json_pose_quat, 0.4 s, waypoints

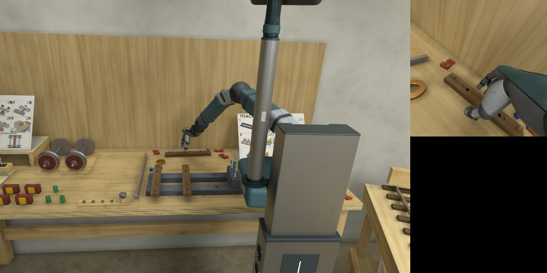R 653 431 69, -4 27 -96, 97 25 3, 33, tips 15 13 124, 15 80 126, 6 44 74. Base. Camera -950 405 781, 93 -6 -37, -5 -100 4
{"arm": {"position": [0.653, 0.431, 0.069], "rotation": [0.100, -0.603, -0.786, -0.095], "gripper": 0.033, "thumb": [0.015, 0.013, 0.124], "index": [0.015, 0.080, 0.126], "middle": [0.006, 0.044, 0.074]}, "base": [0.000, 0.000, 0.000]}

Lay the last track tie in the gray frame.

{"arm": {"position": [0.687, 0.404, 0.057], "rotation": [0.126, -0.656, -0.735, -0.114], "gripper": 0.034, "index": [0.016, 0.080, 0.126]}}
